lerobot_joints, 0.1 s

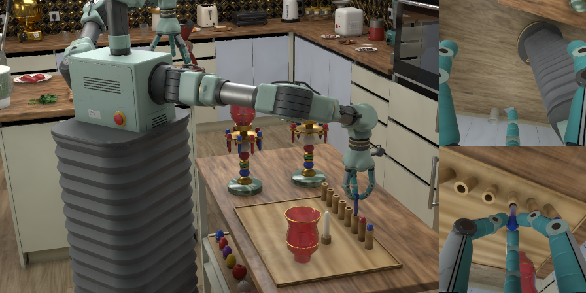R joints 76 98 -97 86 -109 82 -73, 267 -673 135, 0 0 -100, -81 -59 0, 14, tips 0 -15 146, 13 7 146, -13 8 146. L joints 117 33 -86 103 -109 127 -61, 432 135 449, 0 0 -100, 0 -100 0, 142, tips 0 82 147, 71 -41 147, -71 -41 147. Torso joints 493. Base. Camera -1266 -1237 883, 77 53 -34, 55 -83 -4
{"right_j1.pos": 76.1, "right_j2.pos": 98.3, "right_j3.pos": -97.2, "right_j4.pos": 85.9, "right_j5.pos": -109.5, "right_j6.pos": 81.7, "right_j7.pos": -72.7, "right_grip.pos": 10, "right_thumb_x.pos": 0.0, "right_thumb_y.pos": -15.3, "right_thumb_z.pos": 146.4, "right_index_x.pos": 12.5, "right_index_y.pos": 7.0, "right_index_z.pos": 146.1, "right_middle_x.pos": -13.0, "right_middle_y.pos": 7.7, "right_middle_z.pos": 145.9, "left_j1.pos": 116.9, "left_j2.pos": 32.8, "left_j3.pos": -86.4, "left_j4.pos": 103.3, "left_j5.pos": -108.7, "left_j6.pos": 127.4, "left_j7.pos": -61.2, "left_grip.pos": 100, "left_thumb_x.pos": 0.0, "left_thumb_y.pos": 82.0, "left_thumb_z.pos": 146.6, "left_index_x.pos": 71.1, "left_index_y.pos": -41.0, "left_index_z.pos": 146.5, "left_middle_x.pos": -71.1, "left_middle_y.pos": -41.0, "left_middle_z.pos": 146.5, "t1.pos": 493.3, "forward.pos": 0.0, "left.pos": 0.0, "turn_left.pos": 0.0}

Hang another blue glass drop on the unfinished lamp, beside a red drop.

{"right_j1.pos": 80.3, "right_j2.pos": 98.6, "right_j3.pos": -92.7, "right_j4.pos": 90.7, "right_j5.pos": -116.2, "right_j6.pos": 92.7, "right_j7.pos": -71.7, "right_grip.pos": 0, "right_thumb_x.pos": 0.0, "right_thumb_y.pos": -9.6, "right_thumb_z.pos": 143.9, "right_index_x.pos": 4.7, "right_index_y.pos": 2.5, "right_index_z.pos": 141.8, "right_middle_x.pos": -4.4, "right_middle_y.pos": 2.8, "right_middle_z.pos": 141.7, "left_j1.pos": 116.9, "left_j2.pos": 32.7, "left_j3.pos": -86.4, "left_j4.pos": 103.1, "left_j5.pos": -108.7, "left_j6.pos": 127.4, "left_j7.pos": -61.4, "left_grip.pos": 100, "left_thumb_x.pos": 0.0, "left_thumb_y.pos": 82.0, "left_thumb_z.pos": 146.6, "left_index_x.pos": 71.1, "left_index_y.pos": -41.0, "left_index_z.pos": 146.5, "left_middle_x.pos": -71.1, "left_middle_y.pos": -41.0, "left_middle_z.pos": 146.5, "t1.pos": 492.8, "forward.pos": -0.2, "left.pos": 0.0, "turn_left.pos": 0.0}
